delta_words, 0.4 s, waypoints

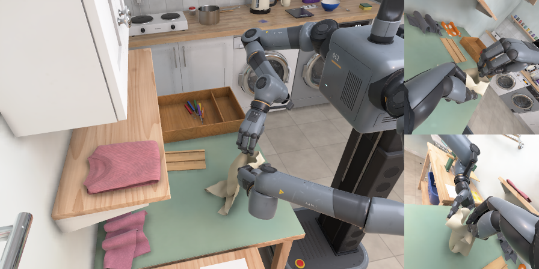R 137 670 709, -9 98 -15, -55 -17 -82, 0, tips 15 45 121, 24 56 124, 6 57 124, -13 52 121. L 160 706 661, 59 33 74, 81 -29 -51, 0, tips 16 -40 125, 24 -51 125, 6 -49 124, -13 -42 57. Base. Camera 1699, -3 64 77, 100 5 0

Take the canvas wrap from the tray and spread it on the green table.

R down 14 cw 4t504517492i499488495m500494497r500501500 L right 7 up 20 near 27 tipnear 2 tipleft 5t503476490i499514494m500510495r500500500 B500500500
